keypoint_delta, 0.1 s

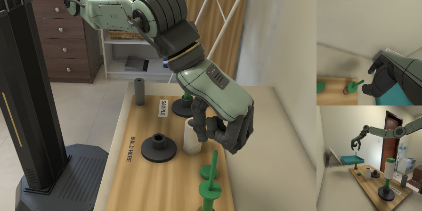R 116 375 431, -1 100 0, 86 1 -52, 24, tips 19 26 149, 20 86 150, 8 52 90, -13 48 80. Camera 1448, 0 57 82, 100 0 0

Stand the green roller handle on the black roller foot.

R500504500505501497495501502t500505500i500495500m500500500r500500500
